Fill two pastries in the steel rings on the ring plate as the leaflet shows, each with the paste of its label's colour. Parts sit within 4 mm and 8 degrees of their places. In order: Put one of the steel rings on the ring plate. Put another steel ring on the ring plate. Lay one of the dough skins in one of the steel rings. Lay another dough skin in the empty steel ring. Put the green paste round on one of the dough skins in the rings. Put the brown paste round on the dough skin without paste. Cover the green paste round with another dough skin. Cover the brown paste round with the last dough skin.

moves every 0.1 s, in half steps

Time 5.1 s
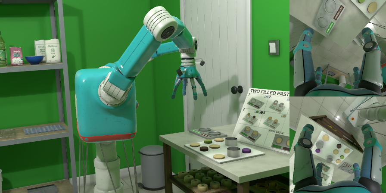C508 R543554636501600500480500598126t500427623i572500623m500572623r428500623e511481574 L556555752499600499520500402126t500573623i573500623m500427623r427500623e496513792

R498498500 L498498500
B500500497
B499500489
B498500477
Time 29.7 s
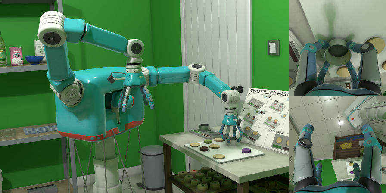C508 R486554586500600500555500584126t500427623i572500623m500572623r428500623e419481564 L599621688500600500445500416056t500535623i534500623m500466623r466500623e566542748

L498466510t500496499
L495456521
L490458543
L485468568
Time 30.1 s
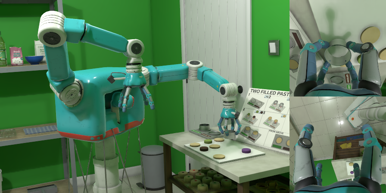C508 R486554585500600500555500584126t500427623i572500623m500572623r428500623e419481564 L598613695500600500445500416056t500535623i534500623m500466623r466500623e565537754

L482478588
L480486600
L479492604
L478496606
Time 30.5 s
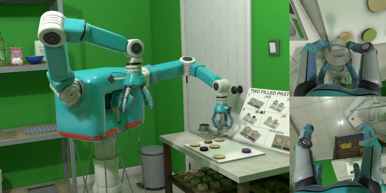C508 R486554586500600500555500584126t500427623i572500623m500572623r428500623e419481564 L593611717500600500445500416056t500535623i534500623m500466623r466500623e557532772

L479500604
L480502600
L482506588
L486508573
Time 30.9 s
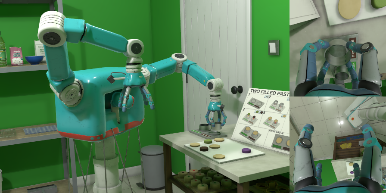C508 R486554586500600500555500584126t500427623i572500623m500572623r428500623e419481564 L590612738500600500445500416056t500535623i534500623m500466623r466500623e546528786

L490510553
L495512532
L496510516
hold
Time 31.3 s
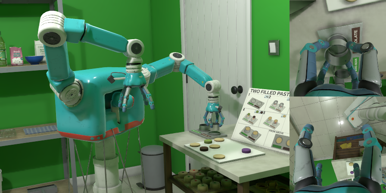C508 R486554586500600500555500584126t500427623i572500623m500572623r428500623e419481564 L589615744500600500445500416056t500535623i534500623m500466623r466500623e543527789

hold
hold
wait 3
L500498498
hold
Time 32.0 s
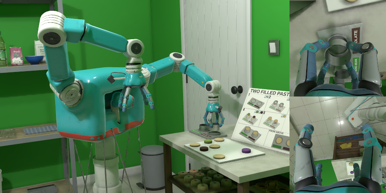C508 R486554586500600500555500584126t500427623i572500623m500572623r428500623e419481564 L589615743500600500445500416056t500535623i534500623m500466623r466500623e543527789

hold
hold
L500504502
L499514504
L499520504
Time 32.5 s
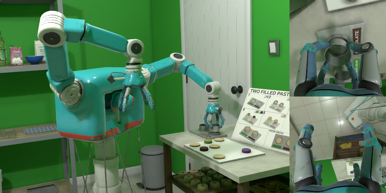C508 R486554586500600500555500584126t500427623i572500623m500572623r428500623e419481564 L589616744500600500445500416056t500535623i534500623m500466623r466500623e544528788

L500522502
L498518502
L498512500
hold
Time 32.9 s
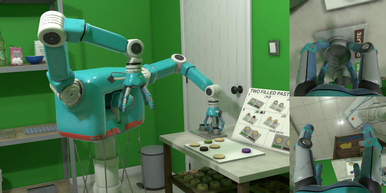C508 R486554586500600500555500584126t500427623i572500623m500572623r428500623e419481564 L589621744500600500445500416056t500535623i534500623m500466623r466500623e545529788

hold
hold
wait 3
L497498503
hold
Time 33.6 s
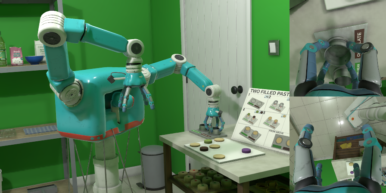C508 R486554586500600500555500584126t500427623i572500623m500572623r428500623e419481564 L589621744500600500445500416056t500535623i534500623m500466623r466500623e545529788

L500496502
hold
L500498500i496500499r503500500
Lt500502502i503500501m500500501r496500502
Lt500517504i521500503m500489503r478500503
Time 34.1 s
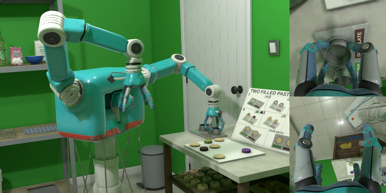C508 R486554586500600500555500584126t500427623i572500623m500572623r428500623e419481564 L589621744500600500445500416056t500535623i534500623m500466623r465500623e545529788

Lt500529502i546500496m500473502r454500495
Lt500530499i554500486m500468500r447500486
Lt500522497i541500483r460500483
Lm500484497
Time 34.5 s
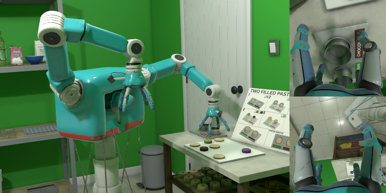C508 R486554586500600500555500584126t500427623i572500623m500572623r428500623e419481564 L589621744500600500445500416118t500568625i587500616m500436625r412500615e545529788

Li509500493r492500493
Lt500502499r494500495
L498496502t500496499i502500498m500503499r495500496
L498484502t500488500m500511500
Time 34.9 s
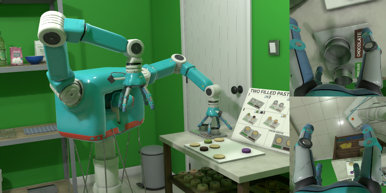C508 R486554586500600500555500584126t500427623i572500623m500572623r428500623e419481564 L589621744500600500445500416126t500572624i595500609m500428623r406500611e545529788

L497474497t500488500m500511500
L489472485t500490500m500511500
L478476470t500493499m500510499
L467484447t500495500m500510500
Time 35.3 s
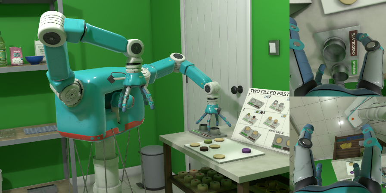C508 R486554586500600500555500584126t500427623i572500623m500572623r428500623e419481564 L586616741500600500445500416100t500557623i596500609m500443623r404500608e544527788

L459492429t500495500m500511500e521500478
L456496412t500494500m500512499
L459496401498500500500t500493500m500511496
L464498396t500492500m500506498
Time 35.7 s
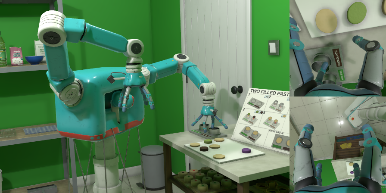C508 R486554586500600500555500584126t500427623i572500623m500572623r428500623e419481564 L578615725500600500445500416083t500551623i596500608m500455623r404500608e550529782

L470496395t500492499m500505496
L477496392t500493497
L481498393t500495498
L481496391t500495496e541518407
